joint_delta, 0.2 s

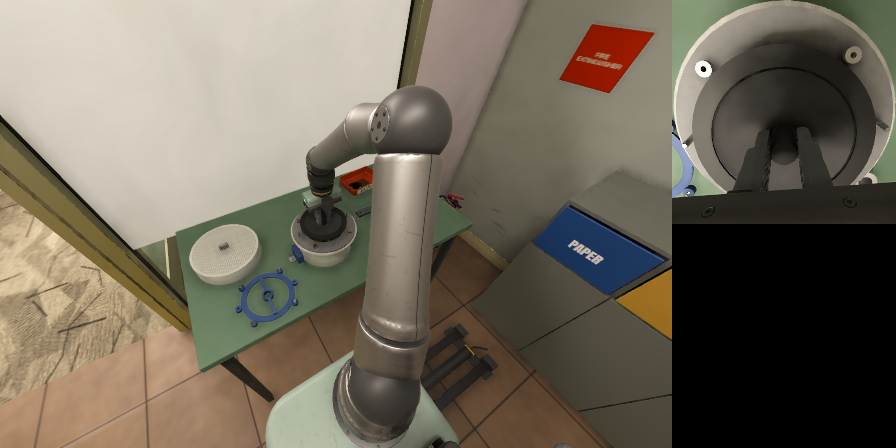R joints 41 30 30 106 -20 48 0, 514 -141 139, 1 0 -100, -1 -100 0, 21. Torso joints 511. Base. Camera 2 110 723, 59 -34 -73, -50 -86 0

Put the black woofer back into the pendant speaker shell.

R499502498503498495502479 B500500500
